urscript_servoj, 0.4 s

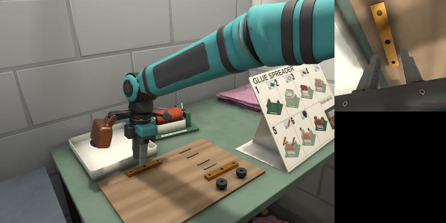R joints -4 0 111 10 67 -83, 637 78 854, 2 16 -99, -99 12 0, 34. Base. Camera 59 404 1256, 74 -57 -36, -64 -77 -8
servoj([-0.0751, -0.0023, 1.9458, 0.1693, 1.1717, -1.4424])
rq_move(176)
set_base([0.000, 0.000, 0.0000])

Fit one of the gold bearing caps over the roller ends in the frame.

servoj([-0.0745, 0.0116, 1.9857, 0.1733, 1.1173, -1.4532])
